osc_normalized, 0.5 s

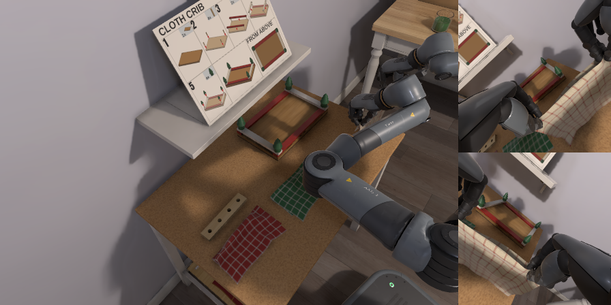R 550 -308 219, -1 0 -100, 98 20 -1, 0, tips 16 36 124, 24 50 125, 6 49 124, -14 43 57. L 512 -123 218, -1 2 -100, -99 -10 1, 0, tips 16 -35 124, 24 -51 125, 6 -49 125, -14 -43 56. Base. Camera 106 648 1058, 54 -33 -77, -61 -79 -9

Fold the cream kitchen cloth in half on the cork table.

[0.188, 0.040, -0.139, 0.000, 0.000, 0.000, 1.00, 0.000, 0.000, 0.000, 0.000, 0.000, 0.000, 0.000, 0.000, 0.000, 0.000, 0.000, 0.000, 0.190, 0.038, -0.141, 0.000, 0.000, 0.000, 1.00, 0.000, 0.000, 0.000, 0.000, 0.000, 0.000, 0.000, 0.000, 0.000, 0.000, 0.000, 0.000, 0.000, 0.000, 0.000]
